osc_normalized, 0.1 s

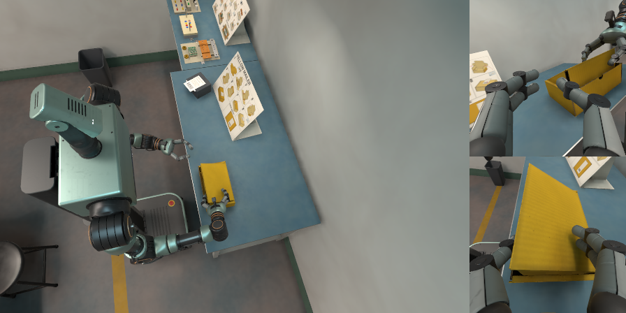R 419 -73 905, 10 82 -57, 99 -1 16, 81, tips 0 -49 145, 12 44 147, -12 52 146. L 335 172 941, 86 -50 11, -45 -83 -32, 26, tips 0 22 145, 12 -21 147, -12 -21 146. Base. Camera 325 -425 2167, 18 38 -91, 97 -25 8

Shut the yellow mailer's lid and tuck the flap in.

[-0.008, 0.000, -0.003, 0.002, -0.024, 0.009, -0.29, 0.000, -0.018, -0.001, 0.000, 0.017, 0.000, 0.000, 0.013, -0.007, 0.000, 0.000, 0.000, 0.000, 0.000, 0.000, 0.58, 0.000, 0.000, 0.000, 0.000, 0.000, 0.000, 0.000, 0.000, 0.000, 0.000, 0.000, 0.000]
